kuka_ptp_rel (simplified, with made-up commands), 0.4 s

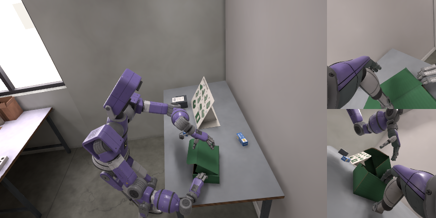R joints 48 15 -4 56 99 -76 -95, 548 -100 54, 23 67 -71, 22 67 70, 71, tips 15 7 124, 21 93 125, 4 92 124, -12 87 122. L joints 85 24 -62 103 31 -95 64, 558 40 220, 5 1 -100, -100 -6 -5, 96, tips 15 12 123, 21 -105 124, 4 -106 126, -12 -106 122. Torso joints 468. Base. Camera 724 -889 1226, -31 76 -58, 95 25 -17

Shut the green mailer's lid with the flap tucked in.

R: PTP_REL {A1 0.11, A2 -0.03, A3 0.00, A4 -0.16, A5 -0.01, A6 -0.02, A7 -0.06}
R: GRIP(54.9)
R: SET_index({index_x -0.3, index_y -5.7, index_z 0.6})
R: SET_middle({middle_x 0.5, middle_y -5.3, middle_z 0.5})
L: PTP_REL {A1 -1.27, A2 1.12, A3 -0.89, A4 3.47, A5 -2.77, A6 -0.06, A7 1.89}
